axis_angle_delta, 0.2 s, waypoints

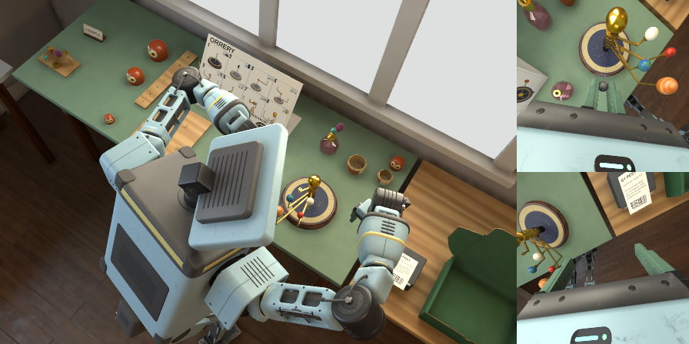R 447 -339 302, -1 0 -100, 0 -100 0, 110. L 415 27 222, 29 -35 -89, -77 -64 0, 15. Base. Camera -150 -503 1635, 32 35 -88, 76 -65 2

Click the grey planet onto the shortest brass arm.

right position: 0.0 0.0 0.0; rotation: 1.00 0.04 -0.01 0.1
left position: 0.8 -4.8 -0.7; rotation: 0.00 0.00 1.00 3.0; gripper: 0.0
